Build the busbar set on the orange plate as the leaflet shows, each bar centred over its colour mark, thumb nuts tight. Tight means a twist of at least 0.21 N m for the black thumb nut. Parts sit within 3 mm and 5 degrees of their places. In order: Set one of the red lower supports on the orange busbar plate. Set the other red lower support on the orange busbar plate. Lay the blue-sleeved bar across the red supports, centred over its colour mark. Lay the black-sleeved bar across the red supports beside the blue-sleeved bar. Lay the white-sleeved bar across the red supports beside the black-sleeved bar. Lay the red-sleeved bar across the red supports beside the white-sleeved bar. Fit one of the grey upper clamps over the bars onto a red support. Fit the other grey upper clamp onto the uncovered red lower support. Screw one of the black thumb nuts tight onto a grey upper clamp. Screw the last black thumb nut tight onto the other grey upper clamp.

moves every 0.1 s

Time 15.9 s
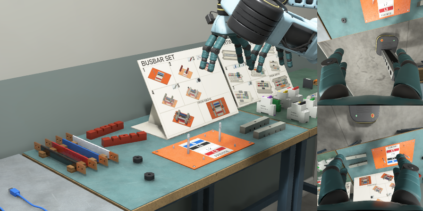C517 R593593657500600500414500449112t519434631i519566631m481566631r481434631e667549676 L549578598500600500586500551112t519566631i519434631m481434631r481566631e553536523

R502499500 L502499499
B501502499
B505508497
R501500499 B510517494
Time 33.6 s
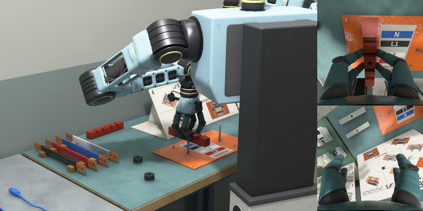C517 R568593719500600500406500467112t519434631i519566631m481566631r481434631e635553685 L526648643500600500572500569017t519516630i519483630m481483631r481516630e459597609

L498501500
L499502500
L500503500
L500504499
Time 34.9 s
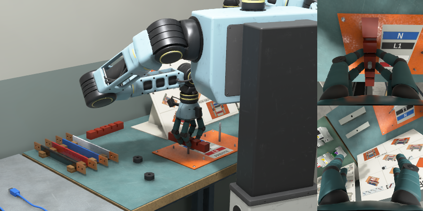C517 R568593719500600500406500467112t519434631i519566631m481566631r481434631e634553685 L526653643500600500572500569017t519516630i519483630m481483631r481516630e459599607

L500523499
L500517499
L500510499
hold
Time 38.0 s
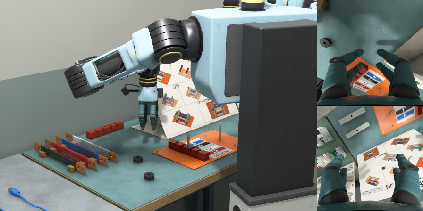C517 R568593719500600500406500467112t519434631i519566631m481566631r481434631e635553685 L492645666501600499506501600029t519523631i519478631m481477631r481523631e450590602

L440501538501463501500
L441501538501462501500
L441502537501462501500
L442502537501463501500
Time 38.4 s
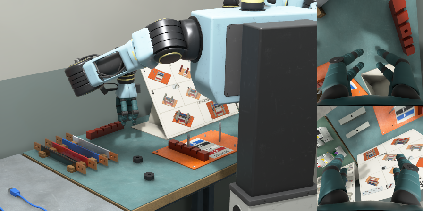C517 R568593719500600500406500467112t519434631i519566631m481566631r481434631e635553685 L473645678501600499465501594029t519523631i519478631m481477631r481523631e451589605

L443502536500464501500
L449502533500468501500
L460505526500474501500
L472507518501482502500
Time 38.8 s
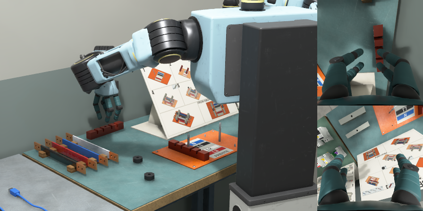C517 R568593719500600500406500467112t519434631i519566631m481566631r481434631e635553684 L457646688501600499436502577029t519523631i519478631m481477631r481523631e455587613

L485511509501490502500
L494511504
L499509500
hold
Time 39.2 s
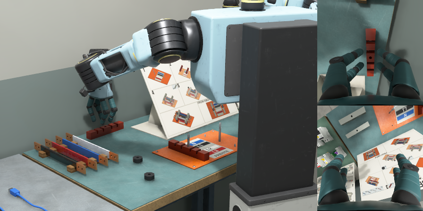C517 R568593719500600500406500467112t519434631i519566631m481566631r481434631e635553684 L451650692500600499427501568029t519523631i519478631m481477631r481523631e457588615

L501501499
hold
hold
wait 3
L500505500t500502500i500497500m500498500r500502500
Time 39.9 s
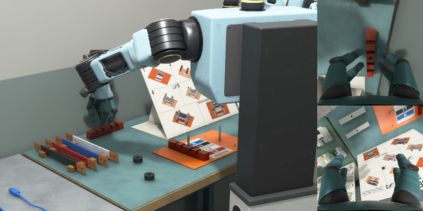C517 R568593719500600500406500467112t519434631i519566631m481566631r481434631e635553684 L451650692500600500427500569029t519523631i519477631m481477631r481523631e457588615

L500512500500499500500
L501521500
L501525500
L501524499
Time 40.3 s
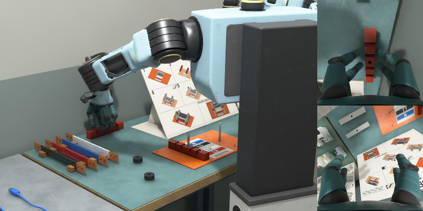C517 R568593719500600500406500467112t519434631i519566631m481566631r481434631e635553685 L451655692500600499427500568034t519525631i519475631m481475631r481525631e458589616

L501519499
L500512499
hold
hold
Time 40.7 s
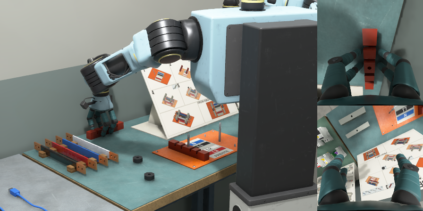C517 R568593719500600500406500467112t519434631i519566631m481566631r481434631e635553684 L451661692500600499427500568034t519525631i519475631m481475631r481525631e460591617

L501499499
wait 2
Lt500489500i500511500m500511500r500489500
Lt500492498i500512497m500512497r500488497
Lt500497500i500503500m500503500r500497500
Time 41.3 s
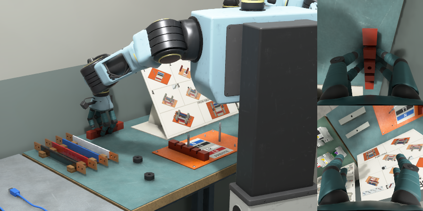C517 R568593719500600500406500467112t519434631i519566631m481566631r481434631e635553684 L451661692500600499427500568025t519520631i519479631m481479631r481521631e460591617

Lt500499500i500501500m500501500r500499500
Lt500485495i500520492m500521492r500479492
Lt500472486i500538478m500538478r500462478
Lt500467480i500545467m500545466r500455467
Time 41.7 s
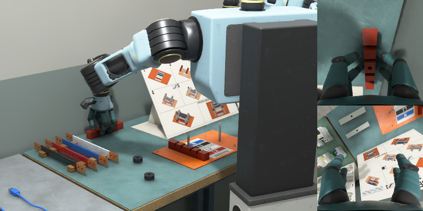C517 R568593719500600500406500467112t519434631i519566631m481566631r481434631e635553684 L451661692500600499427500568018t519516630i519482630m481483630r481517630e460591617

Lt500469481r500457467
L501494498t500470482m500544467r500458468
L501486497
L502481491m500545466r500458468
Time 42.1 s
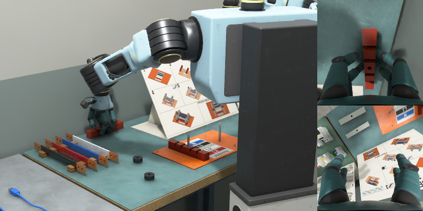C517 R568593719500600500406500467112t519434631i519566631m481566631r481434631e635553684 L451660692500600500427500568017t519515630i519482630m481483630r481516630e459590617

L503483479
L507488464500501500500
L512493448500502500500
L519495438500504499500
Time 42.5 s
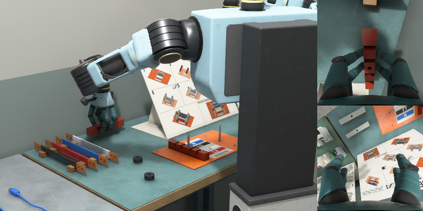C517 R568593719500600500406500467112t519434631i519566631m481566631r481434631e635553684 L453655684499600500427499568017t519515630i519482630m481483630r481516630e453590607

L527495434500508499500
L537494438499513499500
L547492446499518499500
L557490458499523499500
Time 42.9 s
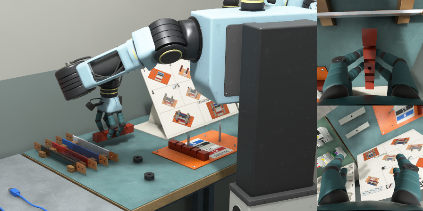C517 R568593719500600500406500467112t519434631i519566631m481566631r481434631e635553684 L463654664499600501436499576017t519515630i519482630m481483630r481516630e446588590

L564488471499528499500
L569487484499531500500
L571487497499534500500
L571486506499534500500
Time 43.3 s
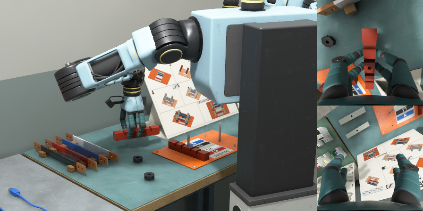C517 R568593719500600500406500467112t519434631i519566631m481566631r481434631e634553685 L483650658499600500463499593017t519515630i519482630m481483630r481516630e447589591

L572486512499535499500
L571485515500535499500
L571485516500535499500
L571485516500534499500
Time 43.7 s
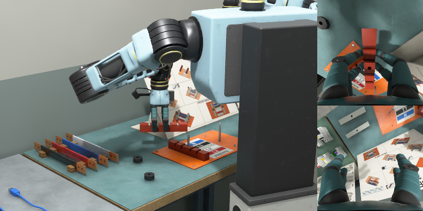C517 R568593719500600500406500467112t519434631i519566631m481566631r481434631e634553685 L503646661500600500495500600017t519515630i519482630m481483630r481516630e455595605

L570485515500534500500
L570485515500534500500
L570485515501535500500t500471483i500545466
L569485516501534499500
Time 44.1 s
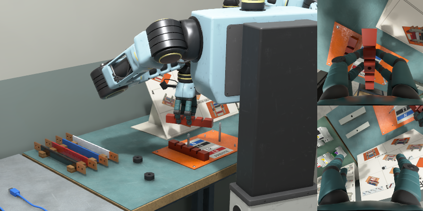C517 R568593719500600500406500467112t519434631i519566631m481566631r481434631e635553685 L528641667499600499537501593017t519515630i519482630m481483630r481516630e468596622

L568485515501533499500
L560488513500529499500
L549492510500524499500
L533498507500517499500
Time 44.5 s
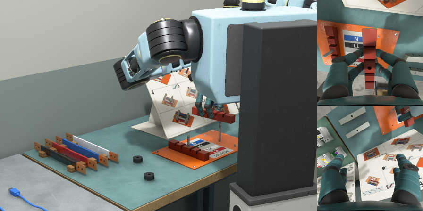C517 R568593719500600500406500467112t519434631i519566631m481566631r481434631e635553685 L548638672499600499566501575017t519515630i519483630m481483630r481516630e483593634

L519505503
L508508501501504499500
hold
L500503499
